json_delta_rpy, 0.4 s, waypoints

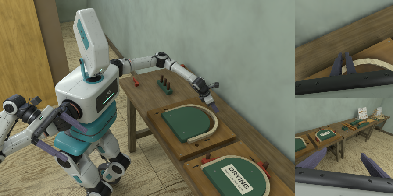R 243 -387 403, 86 11 -50, 8 -99 -8, 128. L 650 463 69, 48 30 -82, 53 -85 0, 12. Base. Camera 744 -891 1157, -31 72 -62, 91 41 3

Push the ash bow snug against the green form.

{"right": {"position": {"x": -0.3, "y": 0.1, "z": 0.1}}, "left": {"position": {"x": -16.7, "y": -20.6, "z": -9.4}, "rotation": {"roll": 0.1, "pitch": -0.7, "yaw": 0.3}}, "base": {"forward": -0.1, "left": 0.1, "turn_left": 0.0}}
